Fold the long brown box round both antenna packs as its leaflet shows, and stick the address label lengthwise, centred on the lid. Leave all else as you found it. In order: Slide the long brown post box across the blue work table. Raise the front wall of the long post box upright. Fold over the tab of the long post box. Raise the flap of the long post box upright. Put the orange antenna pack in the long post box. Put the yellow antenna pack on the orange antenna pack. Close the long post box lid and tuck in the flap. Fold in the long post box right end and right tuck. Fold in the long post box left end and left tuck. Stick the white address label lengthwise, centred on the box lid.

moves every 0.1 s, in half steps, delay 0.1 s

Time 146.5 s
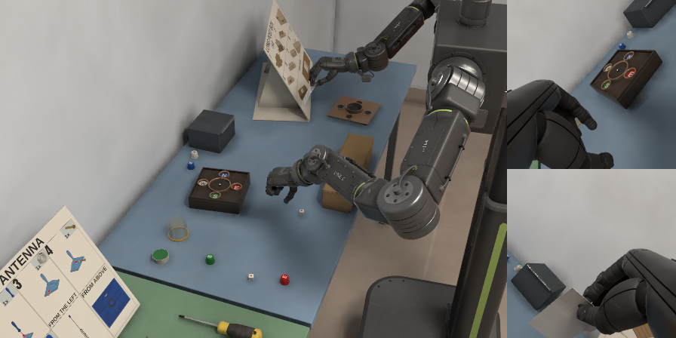C537 R543739677442581502419442502000t513535604i517544605m503543605r489540601l477540592e641685719 L511753558485598509585518450017t512482604i512440606m505463562r492466555l482467550e570695477

Rt499505498i500496498m500497499
hold
B499500500
B492496498
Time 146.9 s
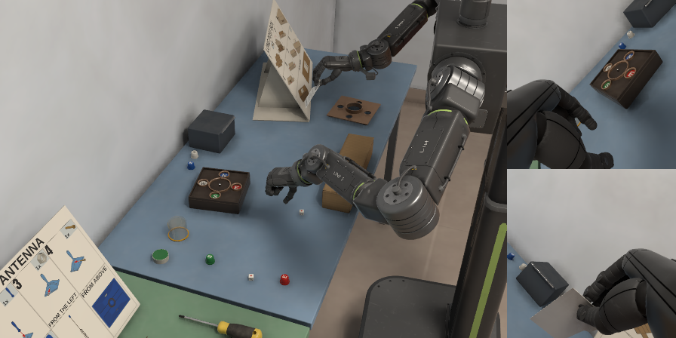C537 R545739678443582501418443501000t513535604i517544605m503543606r489540601l477540592e642683719 L511753558485598509585518450017t512482604i512440606m505463562r492466555l482467550e570695477

B480490493
B466483489
B456478486
B449475484
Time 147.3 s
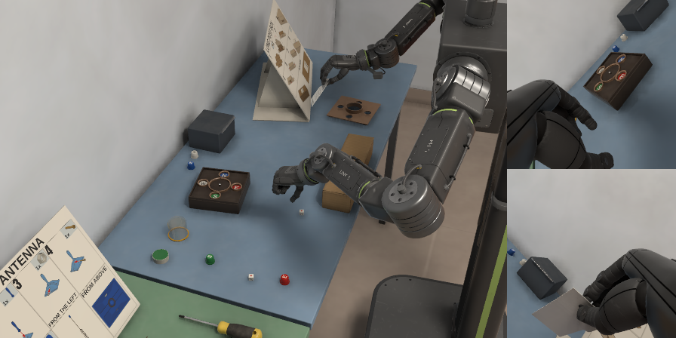C537 R553740680443582502418443502000t513535604i517544605m503543606r489540601l477540592e653683720 L517754561485598510584517449017t512482604i512440606m505463562r492466555l482467550e576695479

B448475484
B453477485
B463481488
B475487492
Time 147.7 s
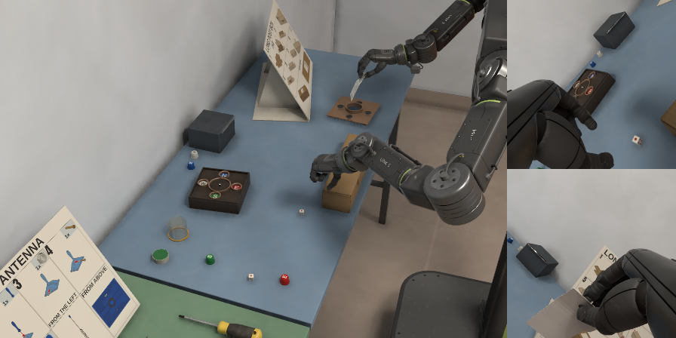C537 R580739688442582504419442506000t513535604i517544605m503543606r489540601l477540592e682683723 L539753570485598510582518445017t512482604i512440606m505463562r492466555l482467550e594695486

B488494496
hold
hold
hold
